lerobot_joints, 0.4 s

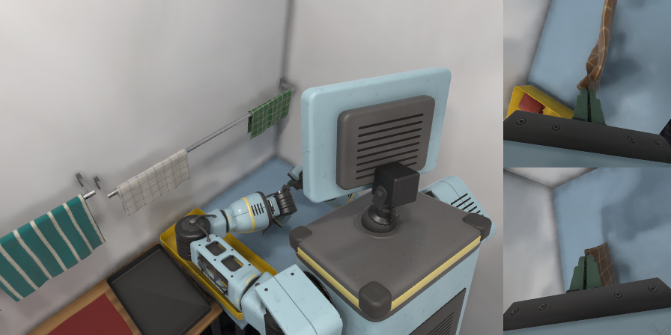R joints 44 14 -24 111 9 -94 -86, 552 -175 129, 59 2 -80, -73 -40 -55, 2. L joints 99 18 -99 113 49 -84 33, 455 12 132, 46 -5 -89, -81 -42 -40, 2. Torso joints 464. Base. Camera -122 456 1099, 60 -39 -70, -52 -85 2
{"right_j1.pos": 43.8, "right_j2.pos": 13.8, "right_j3.pos": -24.5, "right_j4.pos": 111.2, "right_j5.pos": 8.6, "right_j6.pos": -93.8, "right_j7.pos": -85.8, "right_grip.pos": 2, "left_j1.pos": 99.1, "left_j2.pos": 18.2, "left_j3.pos": -98.7, "left_j4.pos": 112.8, "left_j5.pos": 48.5, "left_j6.pos": -83.7, "left_j7.pos": 33.5, "left_grip.pos": 2, "t1.pos": 463.7, "forward.pos": 0.0, "left.pos": 0.0, "turn_left.pos": 0.0}

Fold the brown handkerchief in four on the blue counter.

{"right_j1.pos": 48.3, "right_j2.pos": 15.9, "right_j3.pos": -24.5, "right_j4.pos": 105.1, "right_j5.pos": 18.6, "right_j6.pos": -90.6, "right_j7.pos": -96.1, "right_grip.pos": 4, "left_j1.pos": 96.6, "left_j2.pos": 12.4, "left_j3.pos": -96.0, "left_j4.pos": 109.7, "left_j5.pos": 50.4, "left_j6.pos": -91.4, "left_j7.pos": 45.4, "left_grip.pos": 4, "t1.pos": 463.8, "forward.pos": 0.0, "left.pos": 0.0, "turn_left.pos": 0.0}
